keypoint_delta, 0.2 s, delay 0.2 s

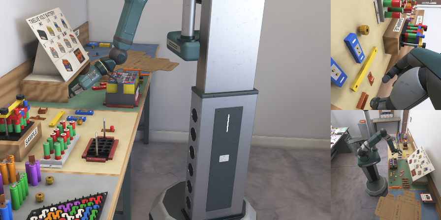R -349 523 1437, -71 67 23, -30 1 -95, 20, tips 15 22 124, 15 71 125, 6 43 74. Base. Camera 1431, 1 37 93, 100 -4 0

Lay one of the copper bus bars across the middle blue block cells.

R403540455501499505498499497t500500500i500500500m500500500 B500500500
